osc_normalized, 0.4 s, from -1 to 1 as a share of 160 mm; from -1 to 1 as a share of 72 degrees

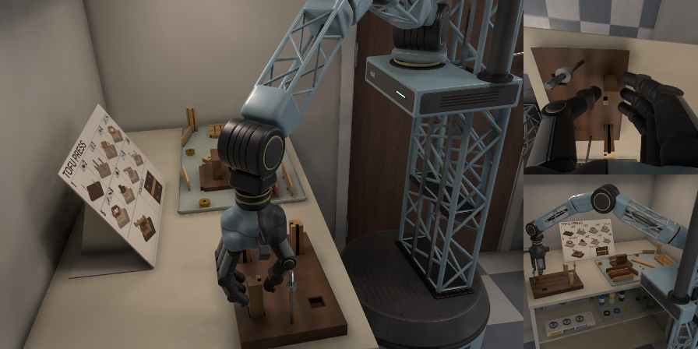R 673 634 100, 3 1 -100, 100 -2 3, 32, tips 0 -29 176, 30 25 178, 0 27 179, -30 25 178. Camera 752 1290 687, -13 -87 -48, -98 18 -4

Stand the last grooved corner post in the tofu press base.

[0.001, -0.004, 0.063, 0.000, 0.000, 0.000, 0.48, 0.000, 0.000, 0.000, 0.000, 0.000, 0.000, 0.000, 0.000, 0.000, 0.000, 0.000, 0.000]
